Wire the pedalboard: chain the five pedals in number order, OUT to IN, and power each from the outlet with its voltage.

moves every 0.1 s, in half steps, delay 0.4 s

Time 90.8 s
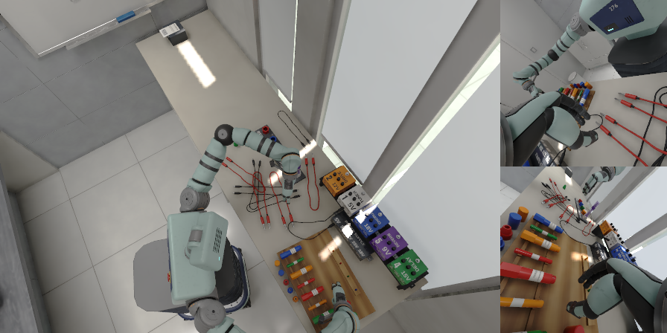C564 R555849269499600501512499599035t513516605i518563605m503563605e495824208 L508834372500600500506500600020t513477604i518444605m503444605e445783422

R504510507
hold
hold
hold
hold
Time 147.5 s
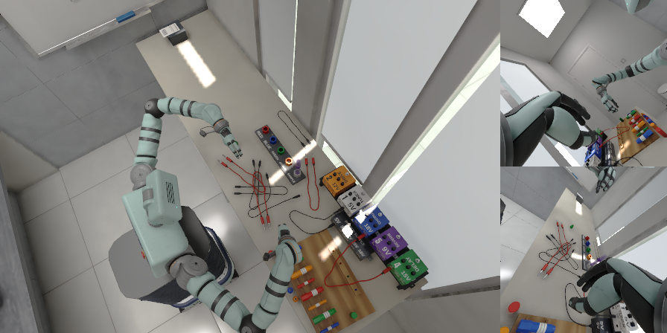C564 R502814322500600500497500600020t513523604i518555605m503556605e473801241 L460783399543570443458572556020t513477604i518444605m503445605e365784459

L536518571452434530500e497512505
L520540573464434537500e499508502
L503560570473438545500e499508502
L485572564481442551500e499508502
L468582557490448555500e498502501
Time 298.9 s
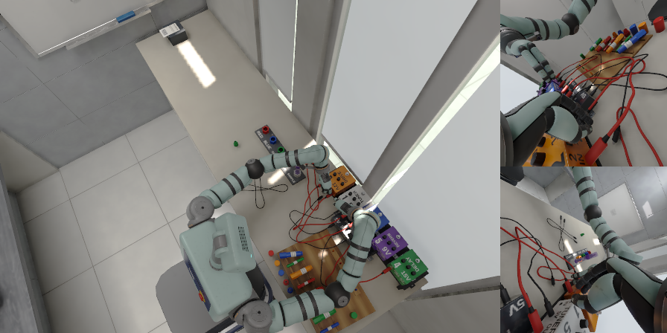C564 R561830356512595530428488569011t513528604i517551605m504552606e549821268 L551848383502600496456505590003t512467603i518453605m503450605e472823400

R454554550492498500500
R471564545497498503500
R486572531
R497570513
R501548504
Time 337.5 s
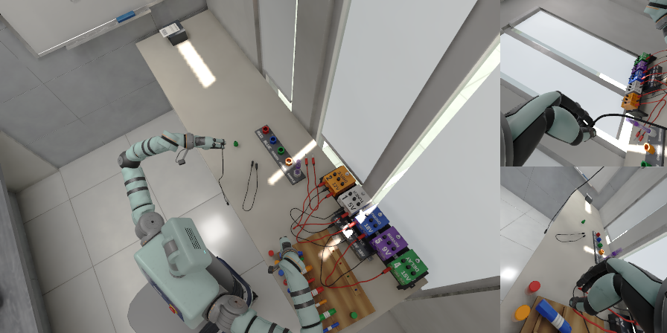C564 R503836315500600500490500600019t512523605i518555605m503555605e522803221 L444777405558579522418557510006t513472605i518455605m503452605e340798402

hold
L498498499
hold
hold
hold
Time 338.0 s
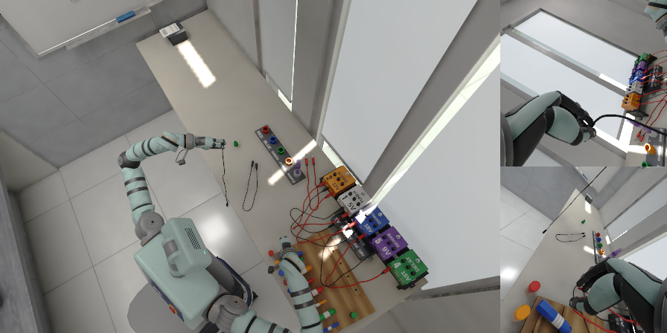C564 R503836315500600500490500600019t512523605i518555605m503555605e522803221 L444778405558578522419557510006t513472605i518455605m503452605e339798402

hold
hold
hold
Re505504503 L481504493501510496500e487518497
L467508486500520494500
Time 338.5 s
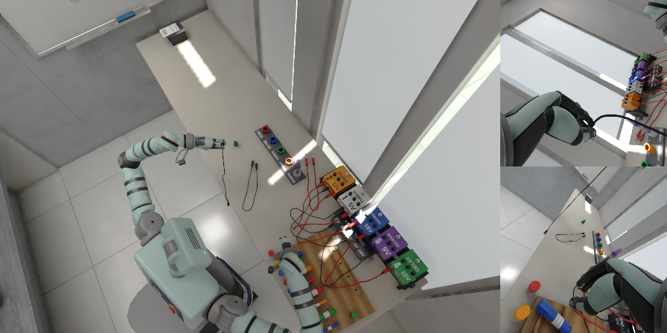C564 R503836315500600500490500600019t512523605i518555605m503555605e522803221 L444778405558578522419557510006t513472605i518455605m503452605e339798402

L462508483502524491500
L465504485502524491500
L469502486502524491500
L475498486503522489500
L479494485503522489500
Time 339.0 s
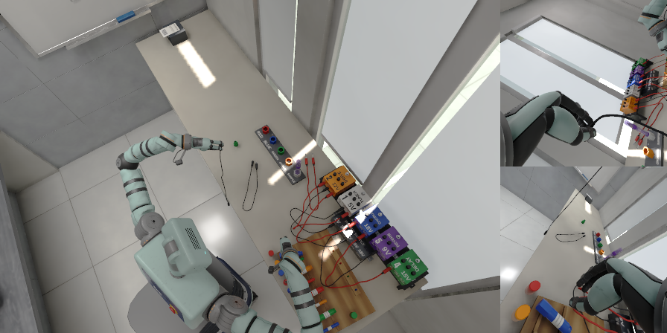C564 R503836315500600500490500600019t512523605i518555605m503555605e522803221 L441779404561577518421559516006t513472605i518455605m503452605e336801401

L484488480504522491500
L488478472504520491500
L493470469504520491500
L502464468504520491500
L506458469502518491500
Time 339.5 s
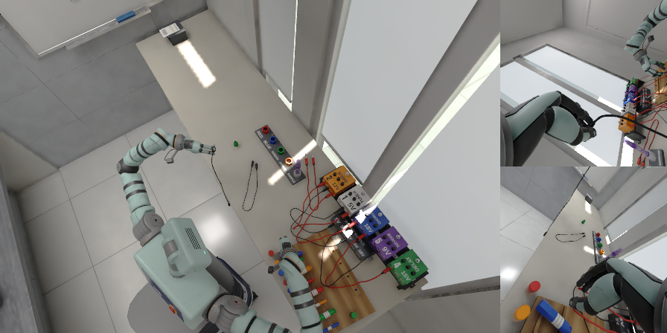C564 R503836315500600500490500600019t512523605i518555605m503555605e522803221 L433779399571570506433565534006t513472605i518455605m503452605e333811401

L513444472502518491500
L518430474501520489500
L524414475499520490500
L530406475500518492500
L534414474500516494500
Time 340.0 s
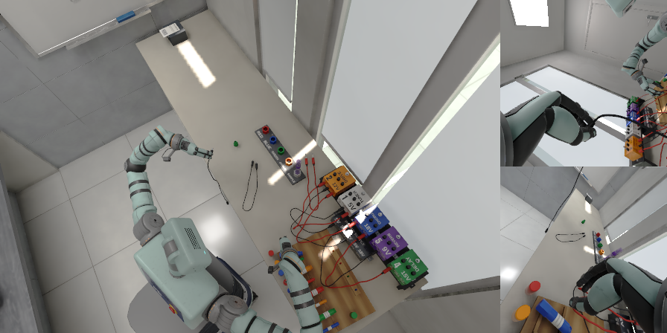C564 R503836315500600500490500600019t512523605i518555605m503555605e522803221 L433771391577564494446569548006t513472605i518455605m503452605e340813404

L539430475498514494500
L546452477499512496500
L552472477499512498500
L559482480499512498500
L566486484499512498500
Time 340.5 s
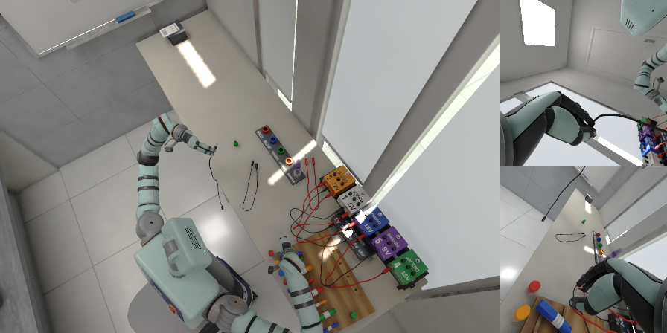C564 R503836315500600500490500600019t512523605i518555605m503555605e522803221 L441750385579558480460572557006t513472605i518455605m503452605e360801407

L572488482499512498500
L571492480499510498500
L573496478500508500500
L572498476500508500500
L574502474499508498500e560488471
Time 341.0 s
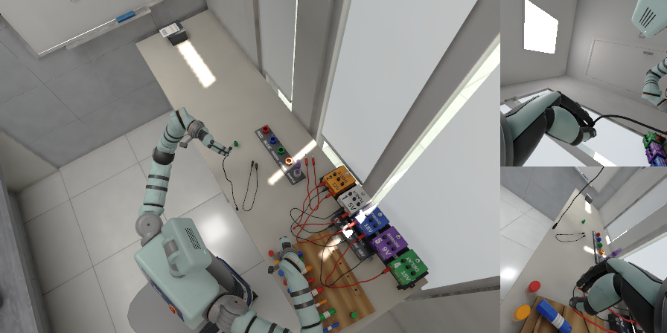C564 R503836315500600500490500600019t512523605i518555605m503555605e522803221 L457742379576557470469573561006t513472605i518455605m503452605e380794406

L572506476499506498500e560490469
L565508480501504498500e563498466
L555510483502504499500e558506463
L545514490500504500500e542502472
L535520492
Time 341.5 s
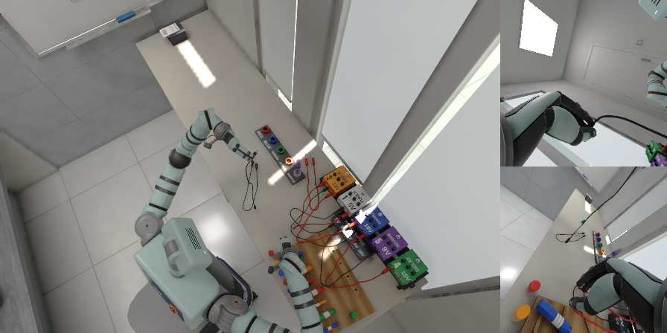C564 R503836315500600500490500600019t512523605i518555605m503555605e522803221 L478742373573557463475573563006t513472605i518455605m503452605e399790399

L528528496500502500500
L524532497502502501500
L518536497
L510538497503500503500
L499538498505498511500
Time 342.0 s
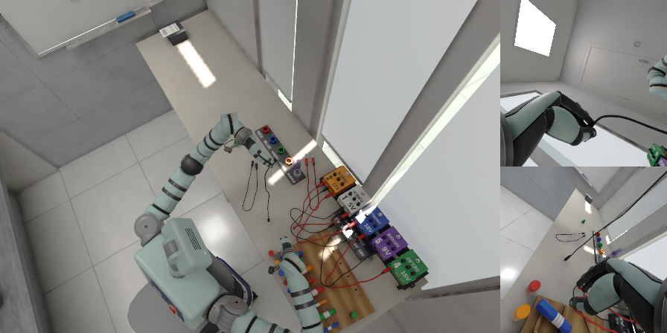C564 R504836315500600500490500600019t512523605i518555605m503555605e522803221 L494746369571558460477573565006t513472605i518455605m503452605e411790391

L489536499509496518500
L481534497512494528500
L476534496516492535500
L476538496517492539500
L475542499517492539500
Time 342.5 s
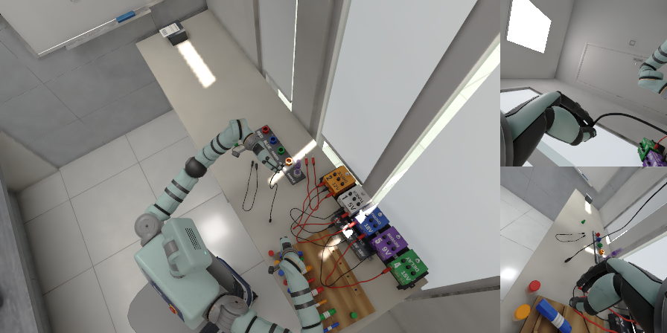C564 R504836315500600500490500600019t512523605i518555605m503555605e522803221 L499757368568562461475570567006t513472605i518455605m503452605e414795391

L475548501516494535500
L473554501515494533500
L471560502515494531500
L470564504515496531500
L468570505515498531500
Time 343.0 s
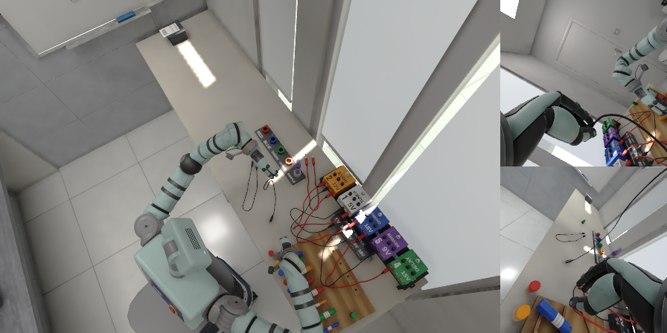C564 R503836315500600500490500600019t512523605i518555605m503555605e522803221 L493769368547585476450548572006t513472605i518455605m503452605e409791393

L469576507515498531500
L467582507515498531500
L467578507514500529500
L476548504509502518500
hold
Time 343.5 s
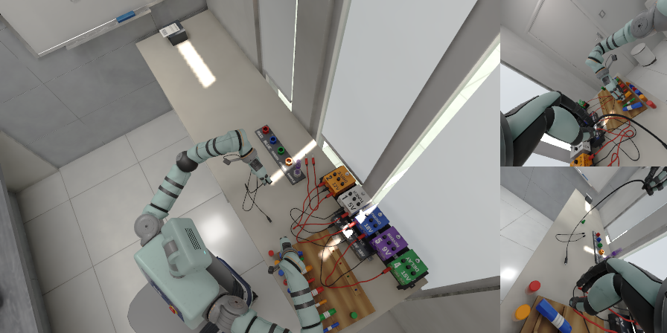C564 R503836315500600500490500600019t512523605i518555605m503555605e522803221 L485788370520598490437520575006t513472605i518455605m503452605e405792396

L496498499
hold
hold
hold
hold
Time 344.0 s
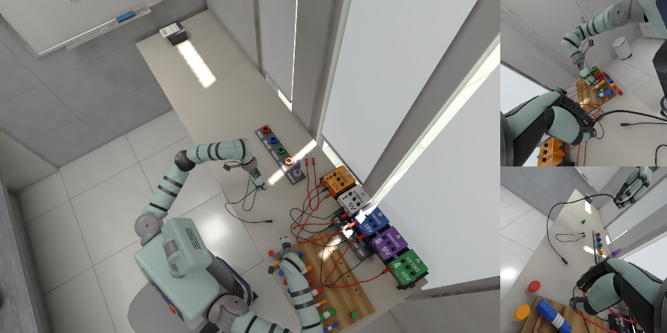C564 R503836315500600500490500600019t512523605i518555605m503555605e522803221 L478804372500600500434500576006t513472605i518455605m503452605e402795398

L496496501
hold
hold
hold
hold
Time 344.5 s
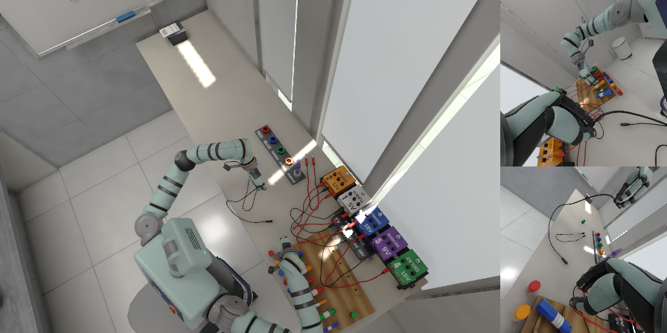C564 R503836315500600500490500600019t512523605i518555605m503555605e522803221 L479804372500600500435500576006t513472605i518455605m503452605e402795398

hold
hold
hold
hold
R484504525
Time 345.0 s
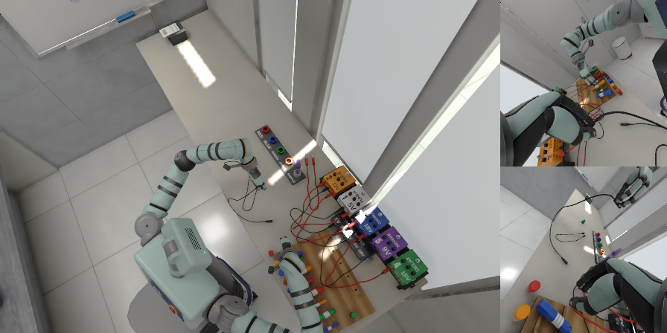C564 R503836315500600500490500600019t512523605i518555605m503555605e522803221 L478804372500600500435500576006t513472605i518455605m503452605e402795398

R469512554
R458524582
R450538599500502500500
R448548606
R451552603
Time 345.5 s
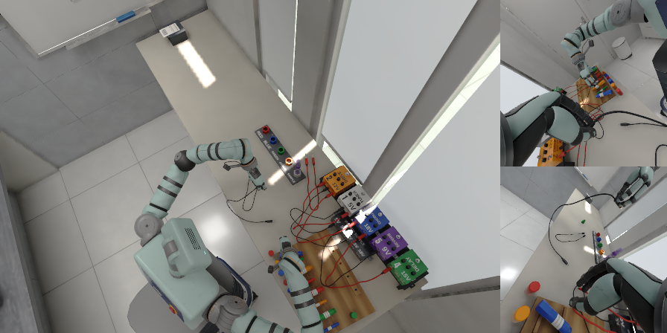C564 R502837317500600500490500600019t512523605i518555605m503555605e523805224 L478804371500600500435500576006t513472605i518455605m503452605e402795398

R462554589
R476554573
R492542546e483548542
R502530522
R504514507
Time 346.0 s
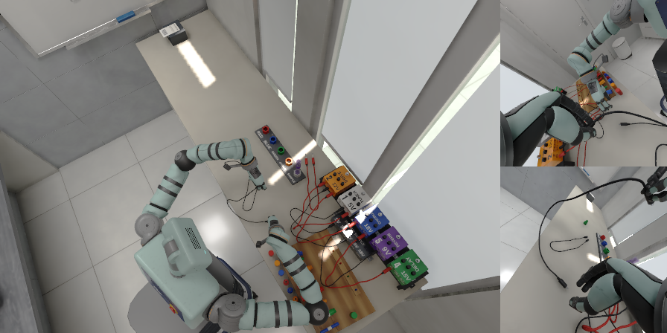C564 R491848343500600499491501600019t512523605i518555605m503555605e529821258 L478804372500600500435500576006t513472605i518455605m503452605e402795398

hold
R499498498 L498496499
hold
R498500499500502500500
R490516494499508498500
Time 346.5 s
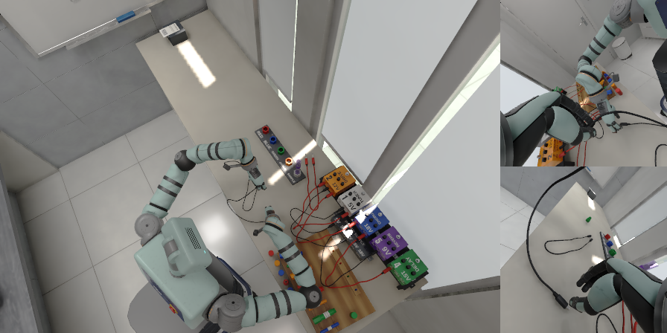C564 R488859355500600500491500600019t512523605i518555605m503555605e525831268 L478804372500600500435500576006t513472605i518455605m503452605e402795398

R483536492501512498500
R486546494502508499500
R493548496
R498536499
R498518499t500503500i500497500m500497500
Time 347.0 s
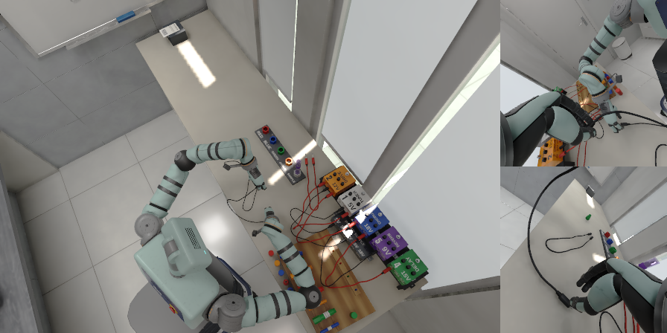C564 R487862354501600500495500600019t512523605i518555605m503555605e525832268 L478804372500600500435500576006t513472605i518455605m503452605e402795398

R498504499t500505500i500494500m500495500
hold
Rt500506500i500494500m500495500
Rt500506500i500494500m500495500
Rt500506500i500494500m500495500
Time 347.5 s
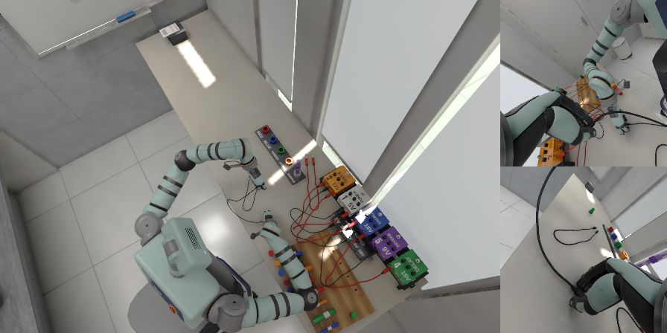C564 R486871354500600500497500600017t512524605i518554606m503553605e523839266 L478804372500600500435500576006t513472605i518455605m503452605e402795398

Rt501505499i500497499m500499500
Rt501509497i500495498m500499499
Rt502514495i499493497m500497498
Rt502515495i499492497
Rt501516495i499491496m500495498
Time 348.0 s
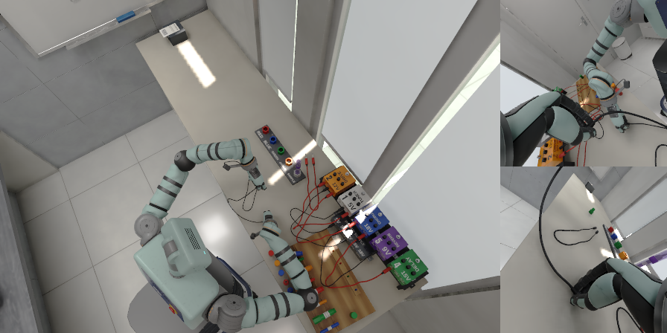C564 R486871353500600500497500600008t512527606i518547607m503548606e523839266 L478804372500600500435500576006t513472605i518455605m503452605e402795398

hold
R498486499m501495498 L496498499500498500500
R498462499 L490498501500496500500
R501430498500494500500 L484500502500496500500
R507406494500484500500 L480500503500494500500
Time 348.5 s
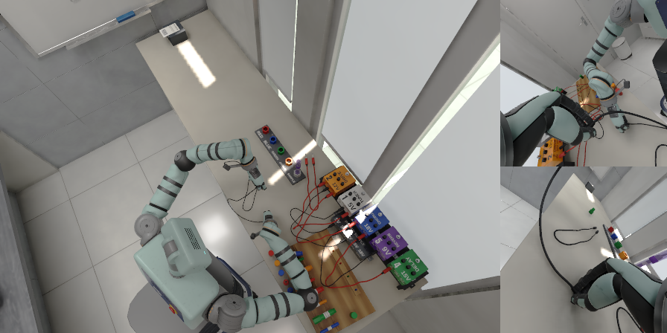C564 R486871353500600500497500600006t512528605i518546606m503548605e523839266 L478804372500600500435500576006t513472605i518455605m503452605e402795398

R513398488500470500500 L476500504500492500500e476500511
R524402481500458500500e513452486 L478502502500492500500
R528406480500452500500e509460489 L480502503500494500500
R527404484500452500500e506458500 L485500504500494500500
R522398490500454500500e502452516 L486498502
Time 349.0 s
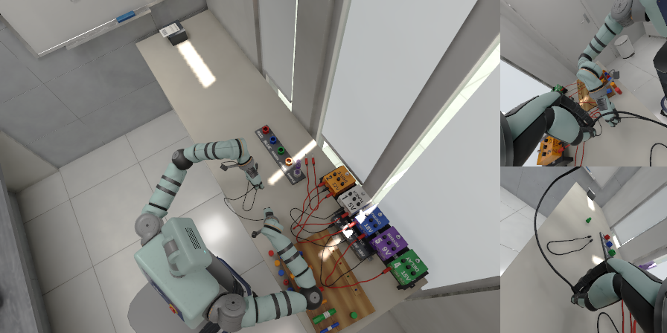C564 R487855353500600500489500599006t512529605i518546605m504548606e526830267 L475804373500600500431500573006t513472605i518455605m503452605e399795400

R517394493500458500500e499448527 L484500502500496500500
R512394497498462501500 L486500502500496500500
R508398500498464501500 L490498501
R506414500500472500500 L492498500500498500500
R504436501500480500500
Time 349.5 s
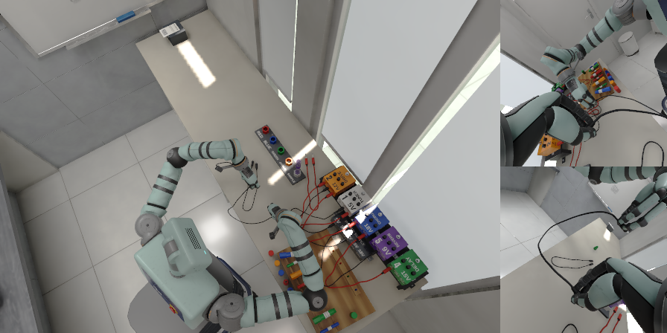C564 R494829349501600501448500585006t512529605i518546605m504548606e528816266 L471805374500600500427500569006t513472605i518455605m503452605e393795402

R502460499500488500500t501513496i499492497
R499482498t501511497i499493498m500496498
hold
hold
hold
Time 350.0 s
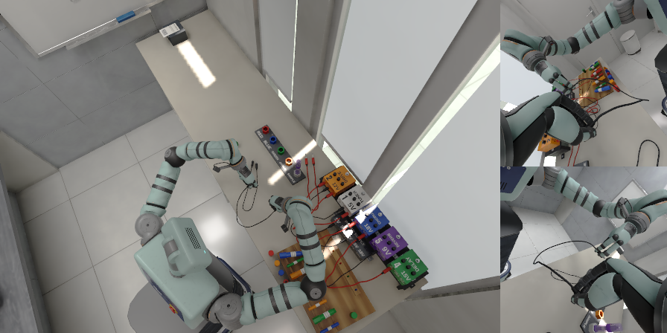C564 R497807349500600500427500568006t512529605i518546606m504548606e526802274 L469806374500600500426500567006t513472605i518455605m503452605e390796403

hold
B502497497
B507489489
B515478478
L511500495 B523468468
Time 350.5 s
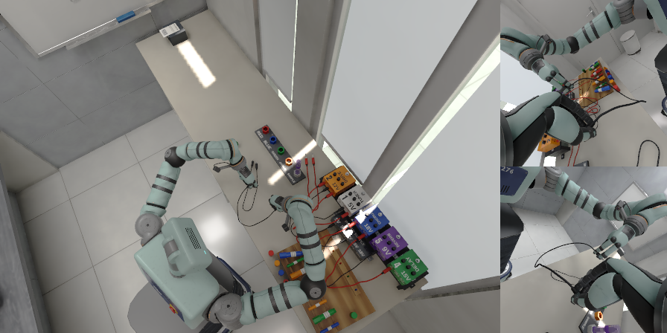C564 R497806349500600500426500568006t512528605i517546606m504548605e526801275 L469806374500600500426500567006t513472605i518455605m503452605e391796403

B528459459
B531453453
B533450451
B533450451
B530454454
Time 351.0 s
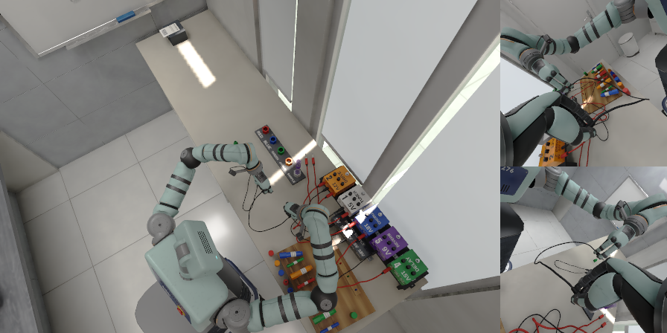C564 R515806339501600500432500573006t512528605i517546606m504548605e536801265 L489806367500600500431500573006t513472605i518455605m503452605e410796401

B526460460
B521469469
B514480480
B506491491
hold
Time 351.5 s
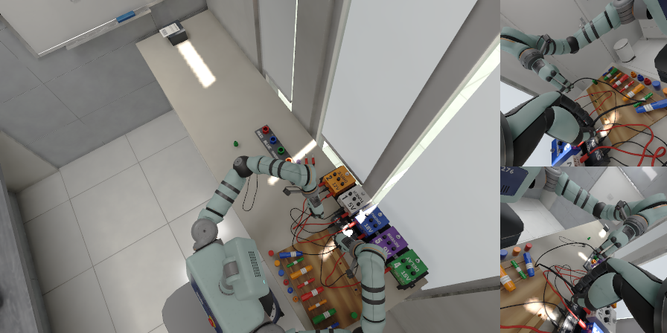C564 R557806308500600500446500584006t512528605i517546606m504548605e563801232 L537806340500600500445500584006t513472605i518455605m503452605e463796390

hold
hold
hold
hold
hold
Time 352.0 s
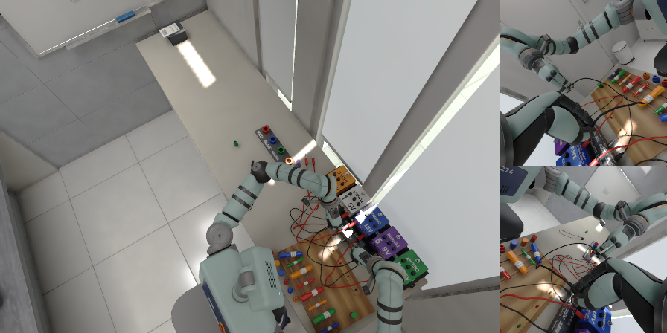C564 R566806299501600500451500587006t512528605i517546606m504548605e572800219 L548806332500600500450500587006t513472605i518455605m503452605e481796384

hold
hold
hold
hold
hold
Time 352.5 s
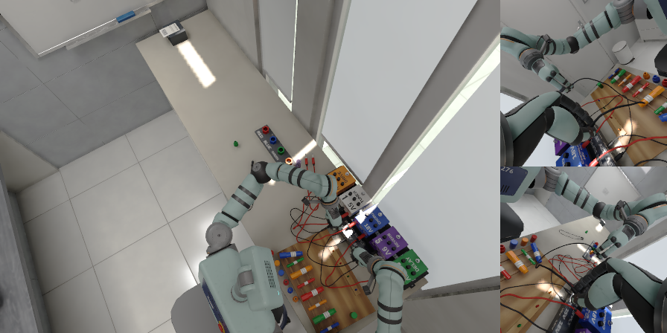C564 R567806299500600500451500587006t512528605i517546606m504548605e572801219 L548806332500600500450500587006t513472605i518455605m503452605e482796383

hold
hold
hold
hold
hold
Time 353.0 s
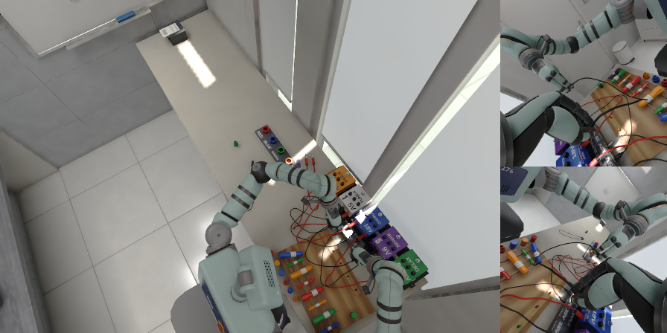C564 R567806299500600500451500587006t512528605i517546606m504548605e572801219 L548806332500600500450500587006t513472605i518455605m503452605e482796383

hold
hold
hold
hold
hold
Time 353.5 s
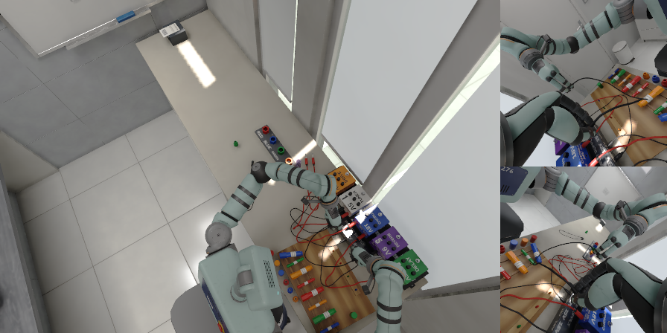C564 R567806299500600500451500587006t512528605i517546606m504548605e572801219 L548806332500600500450500587006t513472605i518455605m503452605e482796383

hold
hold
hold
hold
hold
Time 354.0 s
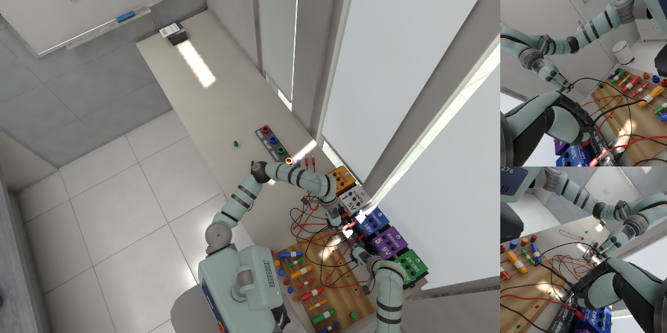C564 R567806299500600500451500587006t512528605i517546606m504548605e572801219 L548806332500600500450500587006t513472605i518455605m503452605e482796383

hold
R511506509 L514504505499502498500
R526516520500498500500 L532510512500502494500
R541530530500496500500 L548518518501504489500
R547540535t501513496i500492497 L558524523501506487500
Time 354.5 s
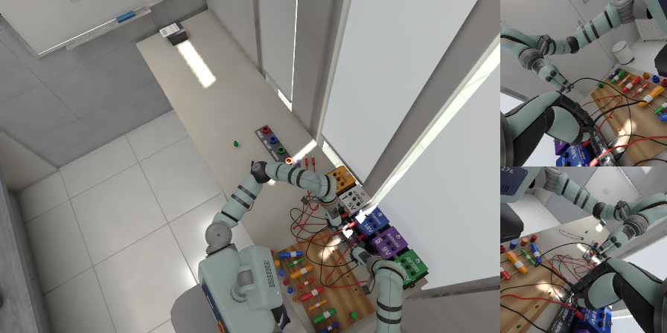C564 R567806299500600500451500587006t512528605i517546606m504548605e572801219 L548806332500600500450500587006t513472605i518455605m503452605e482796383

R543550534500496500500t501514495 L563530524500506485500
R535560528499494498500t501515495i499491496m500495498 L562532522499508482500
R518568520501494498500 L560536523499512475500
R503574510501492498500 L558540523498514471500
R495578504501492498500t501513496i500492497 L551542519498514471500
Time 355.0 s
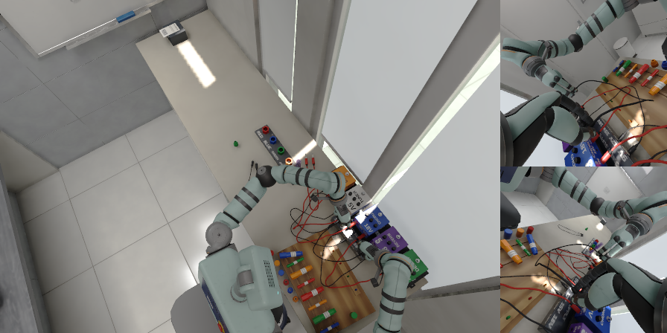C564 R577814306500600500448500586006t512528605i518546606m504548605e572804226 L560811336507600500453504588006t513472605i518455605m503452605e487800380

R490578501500492500500t501511497i500493498m500496499 L540540516499512473500
R486578495500494500500 L524534510499508482500
R481576491500494500500m500496498 L507528504500504492500
R479576485500494500500 L500522500
R481574482500494500500 L498516499
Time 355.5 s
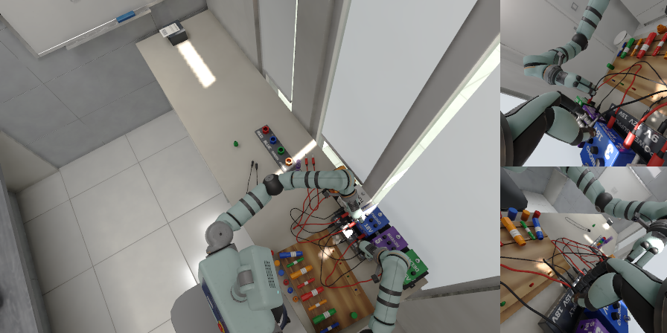C564 R580835310500600500442500582006t512529605i518546606m503548606e572817230 L577822343529596496466514593006t513472605i518455605m503452605e493811375

R491566484500492500500 L498510499
R498556486500490500500 L498504499
R498542492500498500500 L496500499
R494528502499506498500 L496500499
R491516507500510500500
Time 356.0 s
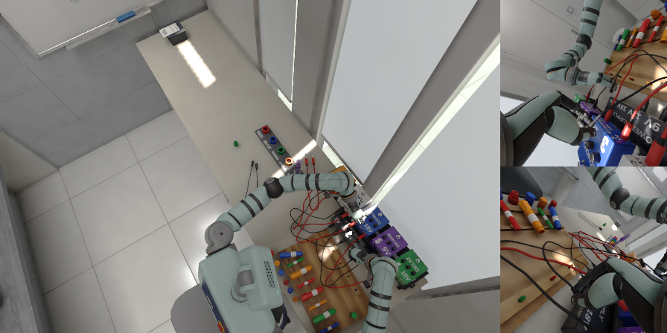C564 R576857307500600500437500578006t512528605i518546606m503548606e569831225 L580829344535594495470517594006t513472605i518455605m503452605e493818375

R490508509500510500500
R493502506
R497498503500502500500
hold
hold
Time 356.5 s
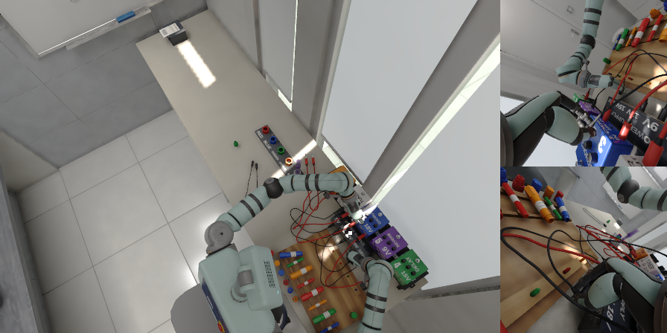C564 R575866307500600500439500579006t512528605i518546606m503548606e567838223 L580830344535594495470516594006t513472605i518455605m503452605e493819375

R498496499
hold
L498496499
hold
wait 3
R504496501500494500500t501513496i499491497m501495498
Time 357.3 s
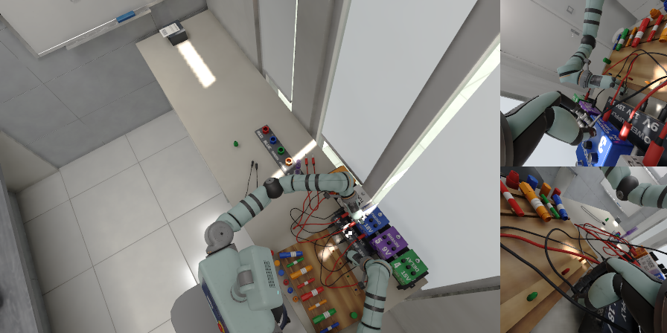C564 R575867308500600500441500580006t512528605i518546606m503548606e567838223 L580830343534594495470516594006t513472605i518455605m503452605e493819375

R509496502500488500500t502514496
R509498502
R509498502
R507496502
R507494502
R507494502
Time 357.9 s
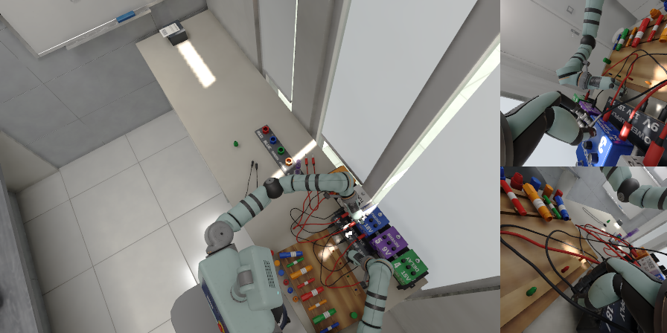C564 R576867308500600500437500578006t512528605i518546606m503548606e567838225 L580830343534594495470516594006t513472605i518455605m503452605e493819375

R505496503t501516495i499489496m500494498
Rt501517494i499488495m500493497
Rt501518493i499487495 L499498498
hold
Rm501492497
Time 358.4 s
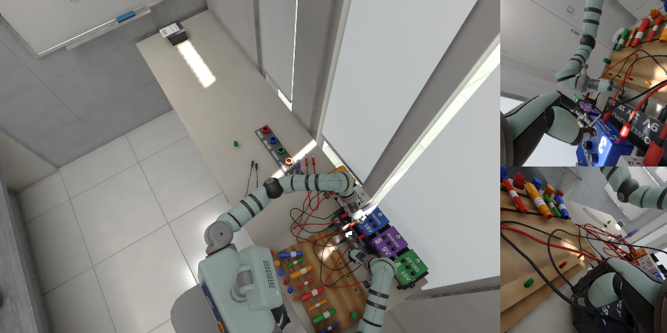C564 R578866309500600500436500577006t513529605i518547606m503548606e567837227 L580830343535594495470516594006t513472605i518455605m503452605e493819375

hold
Rt501516494i498488495m501493497
hold
R499498498t501515495i498489496
R498498499m500494497
